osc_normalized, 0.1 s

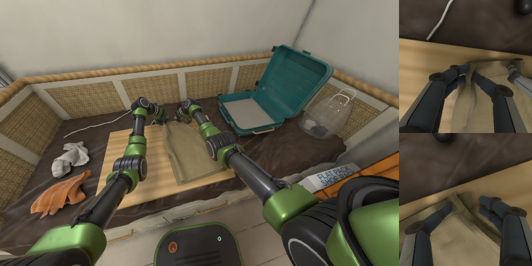R 842 4 46, 40 -5 -91, -11 -99 0, 49, tips 0 -33 145, 12 33 147, -12 33 146. L 812 149 80, 32 0 -95, 16 -99 5, 0, tips 0 14 145, 12 -1 146, -12 -3 146. Base. Head -8 48. Camera 113 -10 720, 66 -9 -75, -14 -99 0

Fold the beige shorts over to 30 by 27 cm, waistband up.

[0.000, 0.000, 0.000, 0.000, 0.000, 0.000, 0.22, 0.000, 0.000, 0.000, 0.000, 0.000, 0.000, 0.000, 0.000, 0.000, 0.000, 0.000, 0.000, 0.000, 0.000, 0.000, 1.00, 0.000, 0.000, 0.000, 0.000, 0.000, 0.000, 0.000, 0.000, 0.000, 0.000, 0.000, 0.000, 0.000, 0.000]
